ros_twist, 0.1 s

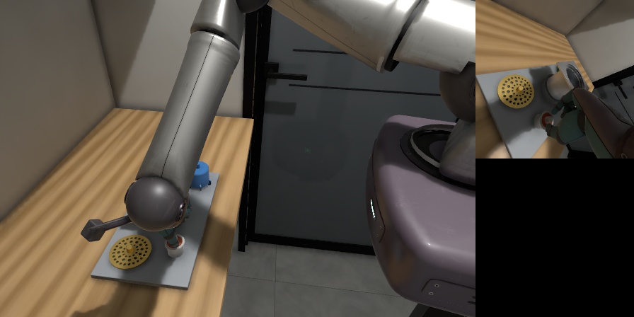R 481 21 68, -14 -11 -98, 59 -80 1, 11, tips 15 29 124, 15 65 125, 6 44 74, -10 40 66, -21 39 59. Camera 238 385 568, 23 -78 -59, -95 -30 2

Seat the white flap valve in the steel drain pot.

twist: {linear: {x: 0.004, y: -0.001, z: -0.013}, angular: {x: 0.00, y: 0.00, z: 0.00}}
gripper: {position: 0.011}
thumb: {thumb_x: 0.000, thumb_y: 0.000, thumb_z: 0.000}
index: {index_x: 0.000, index_y: 0.000, index_z: 0.000}
middle: {middle_x: 0.000, middle_y: 0.000, middle_z: 0.000}
ring: {ring_x: 0.000, ring_y: 0.000, ring_z: 0.000}
little: {little_x: 0.000, little_y: 0.000, little_z: 0.000}
